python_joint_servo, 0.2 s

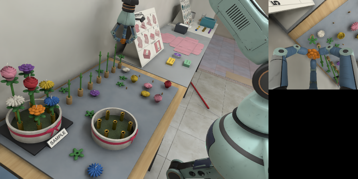R joints 19 42 62 4 67 -135, 583 -206 166, 0 1 -100, -41 91 0, 33, tips 0 -25 132, 21 12 131, -21 12 132. Torso joints 249. Base. Camera 186 638 512, 26 -79 -55, -89 -42 18
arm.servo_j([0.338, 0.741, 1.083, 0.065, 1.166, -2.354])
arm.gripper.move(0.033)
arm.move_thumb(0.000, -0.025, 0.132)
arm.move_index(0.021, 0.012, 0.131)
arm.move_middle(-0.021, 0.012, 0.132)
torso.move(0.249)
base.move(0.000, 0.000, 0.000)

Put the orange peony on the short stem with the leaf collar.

arm.servo_j([0.344, 0.771, 1.101, 0.058, 1.114, -2.347])
arm.gripper.move(0.018)
arm.move_thumb(0.000, -0.018, 0.128)
arm.move_index(0.011, 0.006, 0.126)
arm.move_middle(-0.010, 0.009, 0.127)
